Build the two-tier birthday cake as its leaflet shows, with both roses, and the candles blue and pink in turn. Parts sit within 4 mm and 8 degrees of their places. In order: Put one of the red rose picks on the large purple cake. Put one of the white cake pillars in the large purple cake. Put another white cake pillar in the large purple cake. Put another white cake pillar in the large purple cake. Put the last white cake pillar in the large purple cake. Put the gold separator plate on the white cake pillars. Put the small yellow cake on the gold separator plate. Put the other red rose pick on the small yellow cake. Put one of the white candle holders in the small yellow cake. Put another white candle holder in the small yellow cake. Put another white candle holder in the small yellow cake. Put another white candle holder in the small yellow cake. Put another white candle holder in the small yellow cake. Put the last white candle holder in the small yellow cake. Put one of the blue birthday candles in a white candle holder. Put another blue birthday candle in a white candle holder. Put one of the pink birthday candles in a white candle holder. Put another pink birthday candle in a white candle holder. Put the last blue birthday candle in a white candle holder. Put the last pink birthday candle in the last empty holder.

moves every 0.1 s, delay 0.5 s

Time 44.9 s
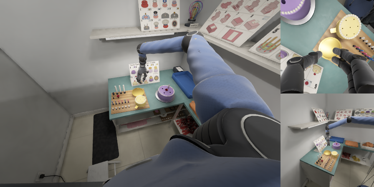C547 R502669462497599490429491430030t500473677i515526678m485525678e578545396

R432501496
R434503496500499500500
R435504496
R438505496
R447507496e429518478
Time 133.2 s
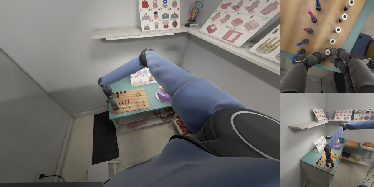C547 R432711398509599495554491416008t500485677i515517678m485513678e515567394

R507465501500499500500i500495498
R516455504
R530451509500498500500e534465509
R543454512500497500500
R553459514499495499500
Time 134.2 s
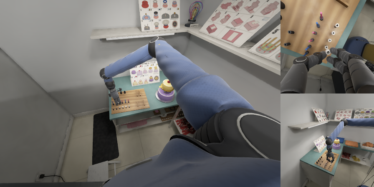C547 R444689401508600496556492418003t500487676i515517678m485508677e531550398

R563477517499487499500
R562478517500486499500
R563480517500486499500e554486487
R563481517500485500500e554486484
R563482517500485500500
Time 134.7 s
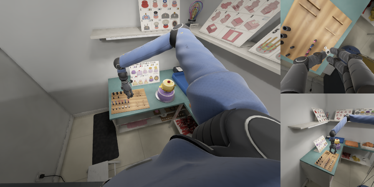C547 R475672410509600497569492428003t500487676i515517678m485508677e561535399

R564484516500486499500
R564483517500486499500
R565484518500487499500e548497477
R565486517500488499500e545498476
R564487518500488499500e544501475
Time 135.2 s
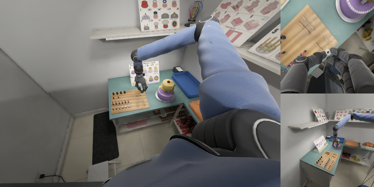C547 R507662420510600499585492448003t500487676i515517678m485508677e591527392

R564488517500490499500e541505475
R564489518501491499500e538506475
R563492517501493499500e535509476
R560494516500495499500e529510479
R553498513500497499500e522509483
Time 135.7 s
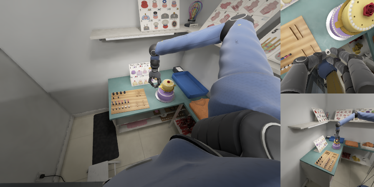C547 R545654431509600502596491473003t500487676i515517678m485508677e623525377

R542502511501498499500
R524507507501499499500e508512495
R510511502e503514500
R501509499e500511502
hold
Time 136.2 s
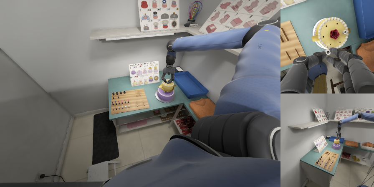C547 R574651440509600503599492486003t500487676i515517678m485508677e639528366

hold
hold
hold
hold
R499499498
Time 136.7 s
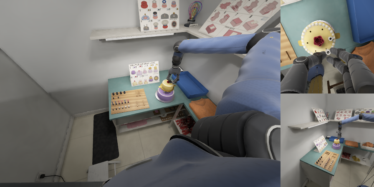C547 R586656444510599503599491488003t500487676i515517678m485508677e644534362

R498502497500500499500
R498503497
R498504498
R499504498
R500504498
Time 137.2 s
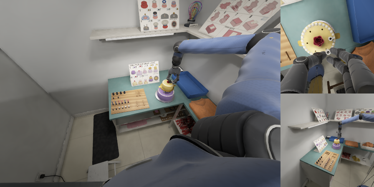C547 R586656444510599504599491488003t500487676i515517678m485508677e644534363

R500503498
R500503498
R499503498500500500500
R499503498
R499502499
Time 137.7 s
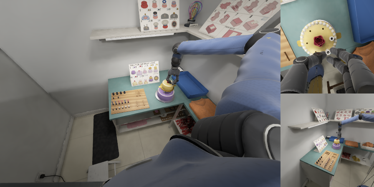C547 R586658443510599504599490488003t500487676i515517678m485508677e643535363

R500503499
R500502498
hold
hold
hold
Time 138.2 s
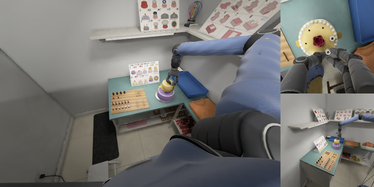C547 R586661443511599503599490488003t500487676i515517678m485508677e642535364

hold
Rt500502500i500496499
R499497498t500501500i500499500
Rt500499500i500501500m500501500
Rt500498499i500502500m500503500
R500497499t500497499i500503499m500504500
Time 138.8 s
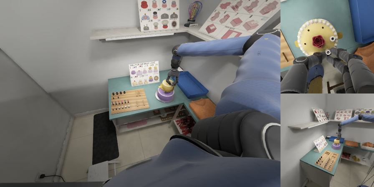C547 R586662443510599503599490488003t500487676i515517678m485508677e642536364

R500494499t500496500i500504500m500505500
R499487499t500489500i500509500m500513500
R497481497i500506500
R486481494t500493500i500503500m500510501
R473485490
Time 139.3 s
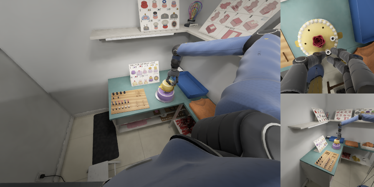C547 R586662443510599503599490488007t500485676i515518678m485510677e643536364

R455492486499502499500i500499500
R444498483499504499500
R437502481500505500500
R436505480500507501500e464494525
R438506480500509501500
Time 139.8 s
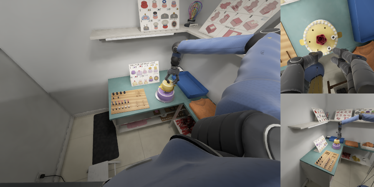C547 R580655441510599504599490488028t500474676i515525678m485524678e642534364

R438507480500510500500
R438508479500511500500
R437510480500513501500e453504525
R437511481500514501500e453504523
R438512480500514501500e450509522
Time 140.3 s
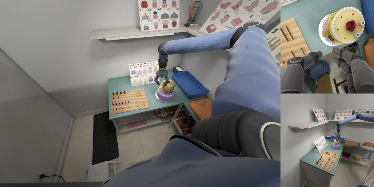C547 R553656433511599502597490479028t500474676i515525678m485524678e629531374

R438513480500514501500e450512520
R438514480500515501500e449513518
R438515481500515501500e448515516
R440516480500515501500e449517513
R439517481500514501500e447519512
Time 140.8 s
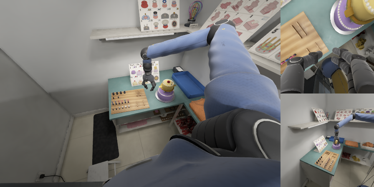C547 R518662422512599500589489455028t500474676i515525678m485524678e599531390

R440519481501514500500e447521509
R440521481501513501500e447521507
R442526480500512501500
R442524482500510501500
R445530482501509500500
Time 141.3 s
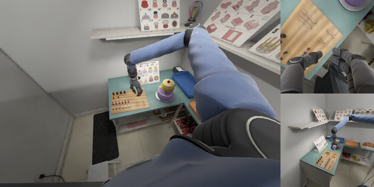C547 R486671413511599496574489433028t500474676i515525678m485524678e572538398

R449533484501507500500
R456536485501505501500
R468537488501503501500e465528494
R481534493501502501500
R492526496
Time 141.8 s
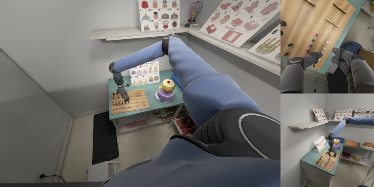C547 R459684405510599494559489420028t500474676i515525678m485524678e549548399

R498518499
R500509499
hold
hold
hold
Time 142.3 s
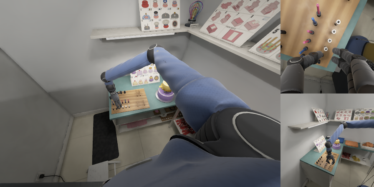C547 R442702399510599494553489416028t500474676i515525678m485524678e528562397

R499505499t500505500i500495500m500495500
R500511499
R500512498i500495500m500495500
R500508499501499501500t500505500i500495500m500495500
R500504499t500505500i500495500m500495500
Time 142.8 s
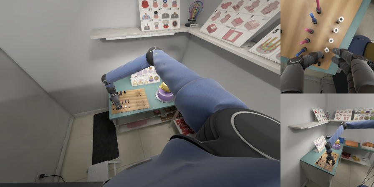C547 R441706399509599494553490416028t500474676i515525678m485524678e526566396

Ri500495500m500495500
Rt500505500i500495500m500494500
Rt500505500i500495500m500495500
Rt500499500i500500499m500494500
Rm500494500
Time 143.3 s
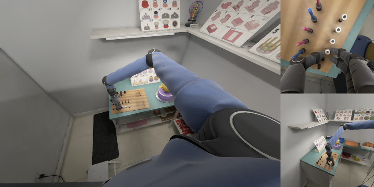C547 R441711399509599495554491416015t500481676i515518678m485518678e526569396

Rt500503499i500496499m500499499
R499497498t500507498i500495499m500499498
R499489498i500495499
R500479499i500494498
R506466501t500503499
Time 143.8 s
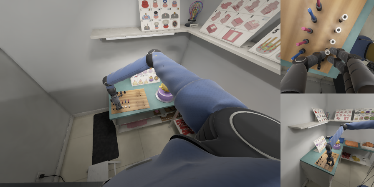C547 R441711399509600495554491416007t500484677i515516678m485510678e526569396

R513456504e516473506
R527450508500501499500e529468507
R539451511e541468506
R549456515
R553460517499501500500
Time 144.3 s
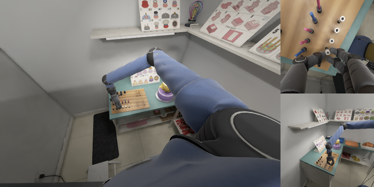C547 R441705399508600495554491416004t500486676i515515679m485508677e527566396

R556467517
R558469518499501499500e556478497
R558472518500501499500
R558473518500502499500
R560476518
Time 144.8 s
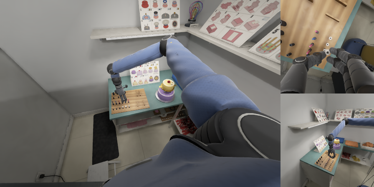C547 R462680406508600495553492416004t500486677i515515679m485508677e552548400

R561477518499502499500e552488487
R562479519e550488485
R561480518500502499500e547492484
R561481518e547495482
R561482519500502499500e545496481
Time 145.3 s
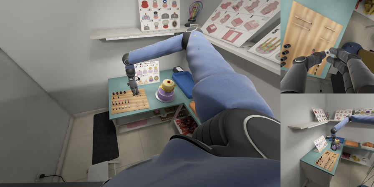C547 R489668415508600495551492415004t500486677i515515679m485508676e576540397

R562485518e540498481
R562484519500501499500e539497480
R561487519e536499480
R562488519501501499500
R560490518
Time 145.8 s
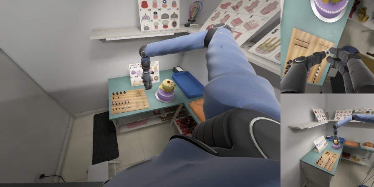C547 R521658426508600494549491413004t500486677i515515679m485508676e603534388

R558492518500501499500
R550498514e519503487
R538503511
R522508506501500499500
R508511502
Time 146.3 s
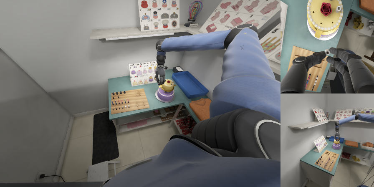C547 R554652436508600494547491412004t500486677i515515679m485508676e625533377

R501507499
hold
R499499498
hold
hold
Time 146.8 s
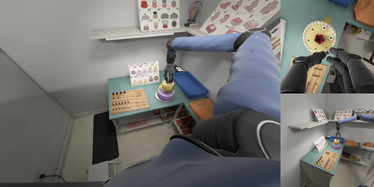C547 R574654443508599494546491412004t500486677i515515679m485508676e634536371

R499500499
R499503499
R499504499
R499504498
R499503498
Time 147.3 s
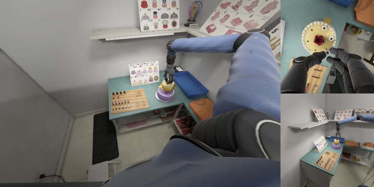C547 R574655443508599494546491412004t500486677i515515679m485508676e635536371

R499503498
R500503499
R500503499
R500503498
R499503498
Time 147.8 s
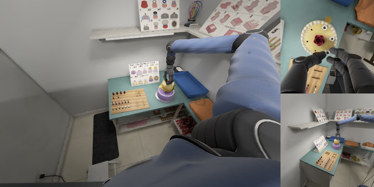C547 R574658443509599494546491412004t500486677i515515679m485508676e634537371

R499504498
R499503498
hold
R499499499
hold
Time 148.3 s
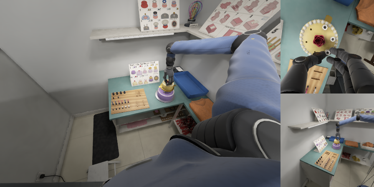C547 R574660443509599494546491412004t500486677i515515679m485508676e634538371

hold
R500498498t500502499i500495498
R500497498t500501500i500498499
Rt500499500i500501500m500501500
Rt500498500i500502500m500503500
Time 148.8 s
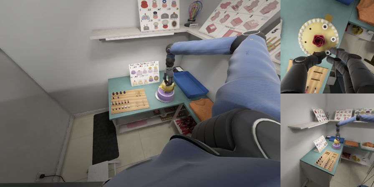C547 R574662443509599494546491412004t500486676i515515679m485508676e634539372

R499497498t500497500i500503500m500504500
R499494499t500496500i500504500m500505500
R499486499t500491500i500509500m500512501
R497480498i500507500m500512502
R485480493m500510501e495492503
R470486488e487493509
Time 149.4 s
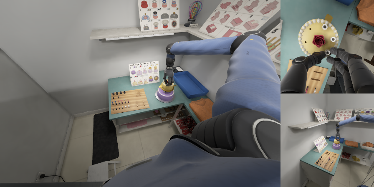C547 R574662443509599494546491412007t500484677i515517679m485510676e634539371

R452493483i500500499e477495516
R441500480e471499520
R435506478500501500500e466499522
R434508477
R436510476499502500500
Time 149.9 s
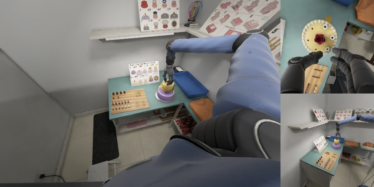C547 R572656442508600495546491412026t500475677i515525679m485522678e634536371

R436511476
R435513477500502501500e454505522
R436514478
R437515478500502501500
R437517478
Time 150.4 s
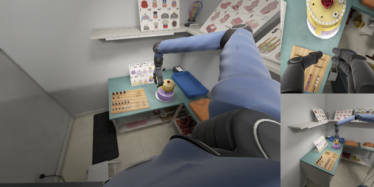C547 R539657432509599495545491411028t500474677i515525678m485524678e615535383

R437519478500502501500e448513516
R438521478
R438523478500502501500
R440525478
R441528479e444523507
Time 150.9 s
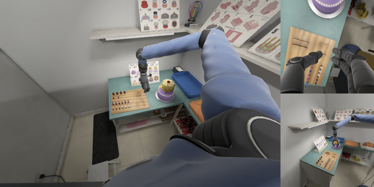C547 R510664422509599494543491410028t500474677i515525678m485524678e595537392

R443531479501501501500e444524504
R447536481501502501500e446528501
R453539483
R466541487
R479539491
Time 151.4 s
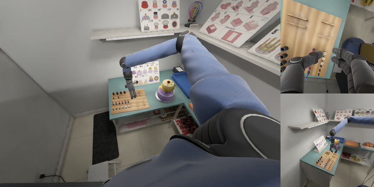C547 R477677411509599493540490409028t500474677i515525678m485524678e566546399

R491529496
R497520498
R501509499
R500502499
R499498499500500500500
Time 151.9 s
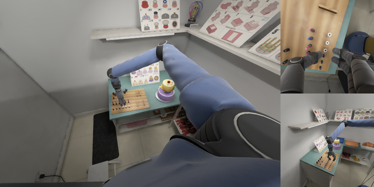C547 R452696402509599493538490408028t500474677i515525678m485524678e540560399

hold
hold
hold
hold
R501499499
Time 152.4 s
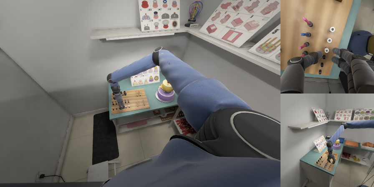C547 R450706401508599494538491408028t500474677i515525678m485524678e536566397

hold
hold
R500498499
hold
hold
R499505498t500506500i500496501m500496501
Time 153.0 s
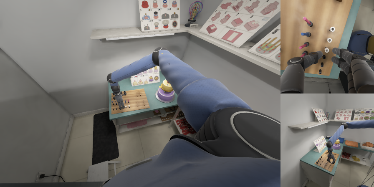C547 R450706401508599493538491408028t500474677i515525678m485524678e536566397

R499511498
R499513498i500495500m500495500
R499509499t500506500i500494500m500494500
R499504498t500505500i500494500m500494500
R500500498501500500500t500505500i500494500m500494500
Rt500505500i500494500m500494500
R500498499t500501500i500497500m500494500
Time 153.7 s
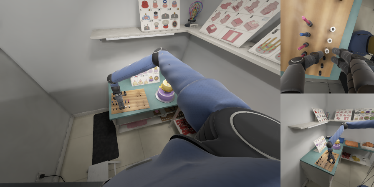C547 R450709402508599493538491408022t500478677i515522678m485522678e535568397

Ri500499499m500494499
Rt500502499i500497499m500499499
Rt500506498i500495498m500498499
R500497499m500499499
R500489499i500495498
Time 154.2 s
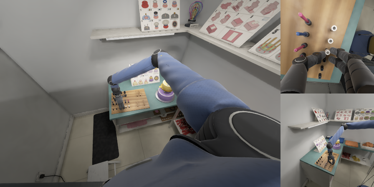C547 R450711401508599494538491408007t500485677i515515679m485513679e535570397

R501478499i500494498e503488502
R505464501e509477504
R512454504500501500500e517472505
R526449510500502500500e533471505
R538449516499504499500e542470503
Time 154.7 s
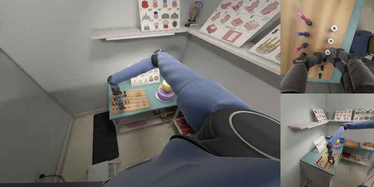C547 R450711401508599494538491408004t500486677i515515679m485509677e535570397

R548455520499506499500e548472501
R551459521499507500500
R555465522500508499500
R556467523500510499500
R557471523499511499500
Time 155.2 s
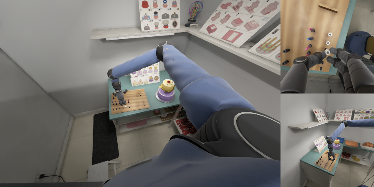C547 R456693404508600494537492407003t500486677i515515679m485509677e545557399

R557473524499511499500e551487489
R558475524500512499500e547487488
R559476524500512499500e546491486
R560476525500512499500e544492485
R561482524500512499500e541497484
